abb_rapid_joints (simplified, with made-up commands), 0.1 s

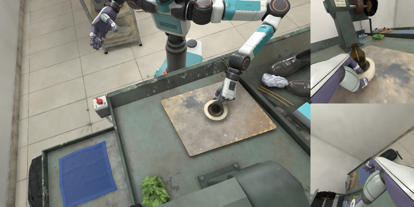R joints 1 142 50 136 -121 57 28, 549 -65 402, 73 67 -10, 60 -71 -38, 93, tips 15 -10 122, 21 103 119, 4 105 123, -13 105 119, -28 101 98. L joints 110 117 -108 133 54 -31 68, 442 409 40, 31 -38 -87, -89 -44 -12, 0, tips 16 -38 122, 16 -63 122, 7 -33 70, -8 -29 64, -17 -31 57. Torso joints 137. Camera 952 431 904, -38 -30 -87, -45 89 -11
T_ROB_R: MoveAbsJ [1.1,141.7,50.1,136.3,-121.2,57.1,28.5], v10, fine, tool0;
T_ROB_R: g_MoveTo 93.1;
T_ROB_R: Set_thumb [14.8,-9.7,122.0];
T_ROB_R: Set_index [21.3,103.4,119.1];
T_ROB_R: Set_middle [3.9,105.1,122.9];
T_ROB_R: Set_ring [-12.6,105.4,119.5];
T_ROB_R: Set_little [-28.4,101.5,98.4];
T_ROB_L: MoveAbsJ [109.6,116.6,-108.5,133.3,54.0,-30.6,67.9], v10, fine, tool0;
T_ROB_L: g_MoveTo 0.0;
T_ROB_L: Set_thumb [15.8,-38.4,121.5];
T_ROB_L: Set_index [15.7,-62.5,122.2];
T_ROB_L: Set_middle [6.9,-32.9,70.4];
T_ROB_L: Set_ring [-7.7,-28.9,63.9];
T_ROB_L: Set_little [-17.2,-30.9,56.6];
Set_torso [136.9];

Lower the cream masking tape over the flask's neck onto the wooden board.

T_ROB_L: MoveAbsJ [109.6,116.6,-108.6,133.3,53.8,-30.6,68.0], v10, fine, tool0;
T_ROB_L: g_MoveTo 0.2;
T_ROB_L: Set_thumb [21.3,-75.8,97.1];
T_ROB_L: Set_index [24.4,-21.7,101.6];
T_ROB_L: Set_middle [6.9,-32.9,69.4];
T_ROB_L: Set_ring [-8.0,-28.7,63.4];
T_ROB_L: Set_little [-16.7,-30.8,57.7];
